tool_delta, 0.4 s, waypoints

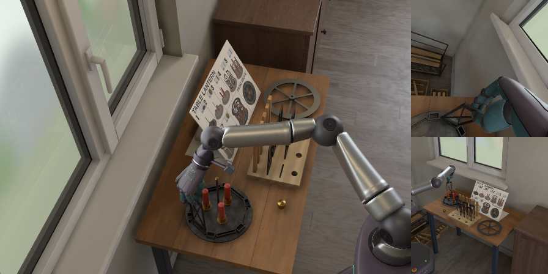R -115 1431 931, 0 100 0, -73 0 -68, 1, tips 15 36 124, 24 51 125, 6 52 124, -10 43 56, -22 42 51. Base. Camera 1631, -4 77 64, 100 5 0

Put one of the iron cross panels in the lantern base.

R501503506500499504499t502512496i498493497m500495497r500499501l500500500 B500500500
